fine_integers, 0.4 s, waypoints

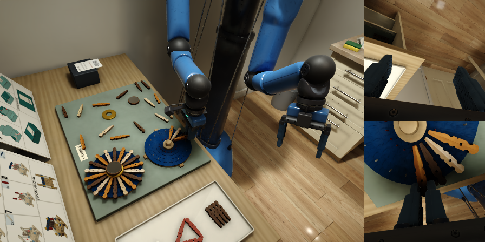R 390 133 61, 0 0 -100, -50 -87 0, 11. L 325 461 201, 29 29 -91, -4 96 29, 94. Base. Camera 873 402 693, -59 -38 -72, -61 79 8
38991,13262,6090,30339,-8133,47,1118,32523,46096,20077,17,28167,4228,9400,0,0,0

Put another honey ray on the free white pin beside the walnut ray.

38994,13383,5743,30364,-8174,49,17,32528,46064,20094,19,28166,4230,9400,-12,-10,1
